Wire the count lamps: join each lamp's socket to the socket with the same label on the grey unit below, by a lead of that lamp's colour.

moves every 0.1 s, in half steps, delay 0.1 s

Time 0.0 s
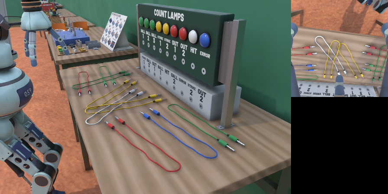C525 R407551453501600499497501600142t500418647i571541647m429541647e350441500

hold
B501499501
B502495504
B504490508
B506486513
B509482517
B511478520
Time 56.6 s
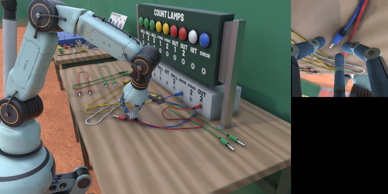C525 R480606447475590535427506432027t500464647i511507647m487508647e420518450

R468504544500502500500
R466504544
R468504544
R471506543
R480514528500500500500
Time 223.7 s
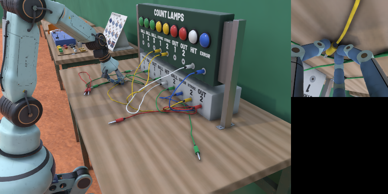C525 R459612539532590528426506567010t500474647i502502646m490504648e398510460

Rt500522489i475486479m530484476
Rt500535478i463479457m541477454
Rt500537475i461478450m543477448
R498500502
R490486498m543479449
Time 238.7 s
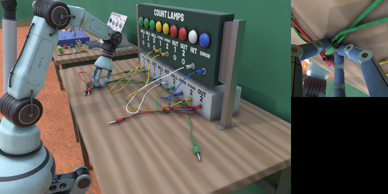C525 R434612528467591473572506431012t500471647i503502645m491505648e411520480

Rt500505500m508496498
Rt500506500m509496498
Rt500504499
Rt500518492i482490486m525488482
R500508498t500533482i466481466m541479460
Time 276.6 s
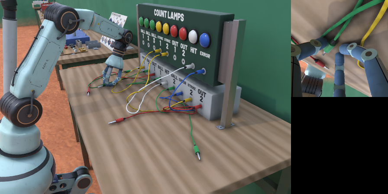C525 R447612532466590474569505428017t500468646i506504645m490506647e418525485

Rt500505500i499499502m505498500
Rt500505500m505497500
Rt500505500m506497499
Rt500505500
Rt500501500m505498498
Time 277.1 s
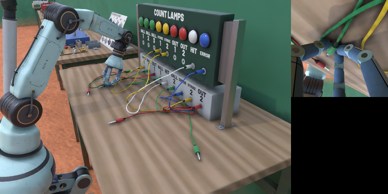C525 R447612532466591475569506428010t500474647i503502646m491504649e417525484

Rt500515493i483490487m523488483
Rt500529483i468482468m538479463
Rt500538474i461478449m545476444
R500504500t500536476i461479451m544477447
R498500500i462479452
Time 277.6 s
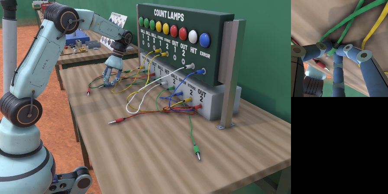C525 R447612532466591475569506428004t500478645i501500644m493501647e418525484

R493486496i462479453
R485466495500498500500t500532479i464479456m543479451
R482446500500486500500t500527485i468482466m539481461
R486436507500472500500t500524487i470483471m536483466
R493446515500452500500
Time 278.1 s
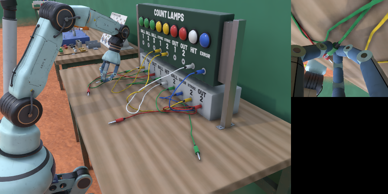C525 R444604531468591472574506433004t500478644i501501644m493501647e415522482

R500460518500434500500t500526486i469482468m538482463
R504468521498426500500
R506468522500426500500t500525487i470483470m536482466
R507468524500428502500
R509466526500426502500
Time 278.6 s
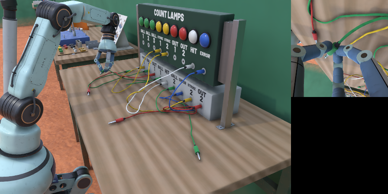C525 R445593536491591459599505490004t500478644i501501644m493501647e411522486

R510466529500426500500
R511466527500428500500
R513464527500428500500
R514464530500426500500
R514464530500426500500t500527485i468482467m538482463
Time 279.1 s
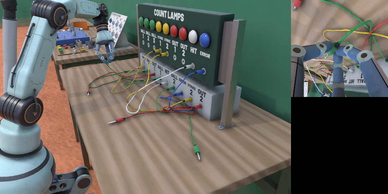C525 R449583544520591463582505557004t500478645i501500644m493501647e406521487

R516464530500428500500i469482468
R518464532500426500500t500528484i467481465m539481460
R520466531500428500500
R522466531502428500500t500527485i468482467m538482463
R524468534502426500500t500526486i469482468
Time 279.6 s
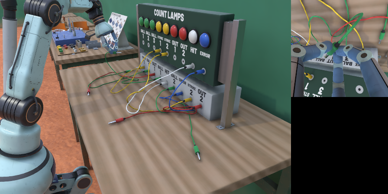C525 R454573553540590484527505596004t500478645i501500644m493501647e403517482

R526472534500426500500t500527485
R526478532500430500500t500530482i466481461m541480456
R529484529500436500500t500533479i463479455m543479450
R528490524500448500500t500535477i462478452m544478447
R525500519500466500500
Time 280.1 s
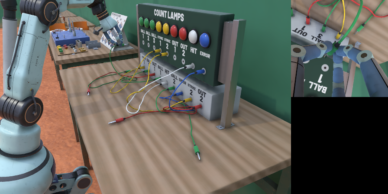C525 R462567563541590511463505593004t500478644i501500644m493501647e402515476

R521508515500482500500t500532479i464479456m543479451
R513508507t500527485i468482466m539481461
R504502501502498500500t500524487i471483471m536483466
hold
R500500500
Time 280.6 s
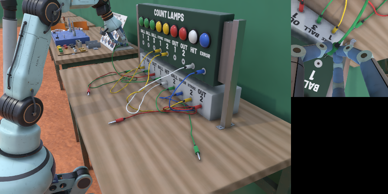C525 R465568565539590517452505587004t500478644i501501644m492501647e404516477

hold
hold
hold
R514498509500502500500
R530498521498504502500
R541500527498506502500
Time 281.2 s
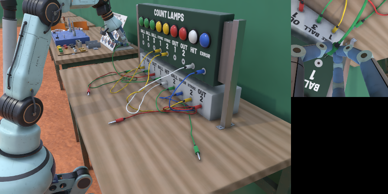C525 R467567566540590517452505588004t500478644i501501644m492501647e405516478

R545498528
R540498523500502500500
R533502517
R526504514
R522504511
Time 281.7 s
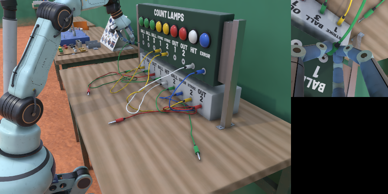C525 R477567572539591514455506589004t500478644i501501644m492501647e411524489

R518502510
R513500507
hold
hold
hold
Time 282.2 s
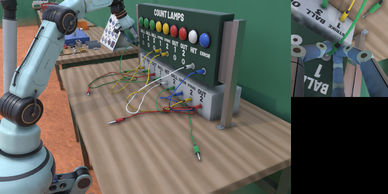C525 R481568574539591514455506589004t500478644i501501644m492501647e413527493

R507500504
R515500507
R515500507
R513500505t500528484i467481465m540481460
R509500504t500532480i464480458m542479453
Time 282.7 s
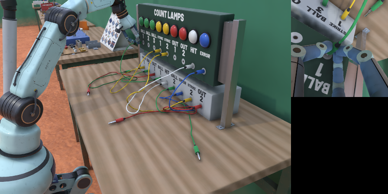C525 R483568575539591514455505589004t500478644i501501644m492501647e414529494

Rt500534477i462478452m544478447
hold
hold
R511500504t500534478
R515500507
R515502507
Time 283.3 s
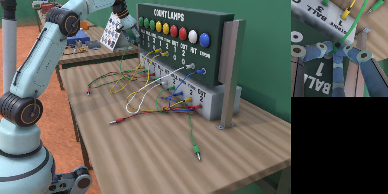C525 R484568576539591514455506589004t500479644i501500644m493500647e415529495

hold
Rt500531480i461478451
Ri460478450
R509504504
R513504505
R519504508
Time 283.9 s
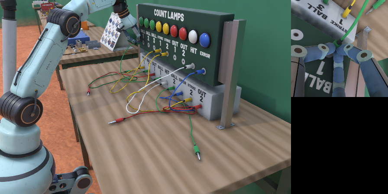C525 R485567576539591514455506589001t500483642i503501645m494500646e416531496

hold
Rt500526483i462479453m541481452
Rt500521486i467478457m542486454
Rt500522486m543486453
Ri471476458m542485453
R504514501t500515492i480480473m533489468
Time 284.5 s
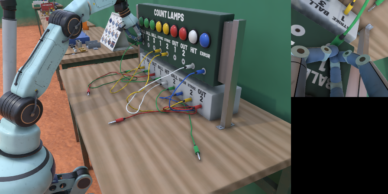C525 R486566577540591515455506589004t500489639i491505641m494493644e416532498

R500514498t500500502i504493496m510503492
R501514496t500489507i526505505m488515502
R499512494t500488507i528506505m484517502
R488512489t500486508i522505505m483518503
R475506484t500491504i512503502m484515502
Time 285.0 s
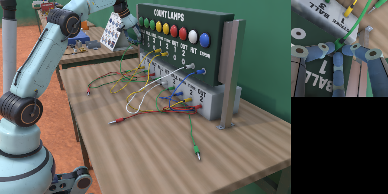C525 R486567576540591514455506589017t500480645i512510645m487505644e416530496

R465502480t500497501m487511501
R467500483t500500499m498501501
R480500490t500502499m504496500
hold
hold
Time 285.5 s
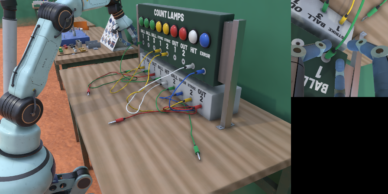C525 R479567572540591514455506589034t500476646i520512646m477514647e411524489

hold
R498500500t500505500i497497500m504497500
hold
R498498500t500505500i497498500
Rt500505500i496498500m504498500
Rt500505500i496498500m504498500
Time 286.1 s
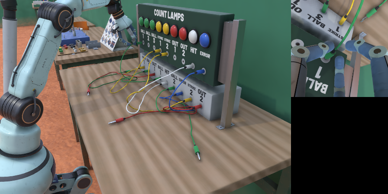C525 R478567572539591514455506589024t500481646i518510646m482510646e411524489

Rt500505500m504498500
Rt500505500i496498500m504498500
Rt500505500i496498500m504498500
R502500500t500505500i496498500m504498500
R505500503t500505500i496498500m504497500
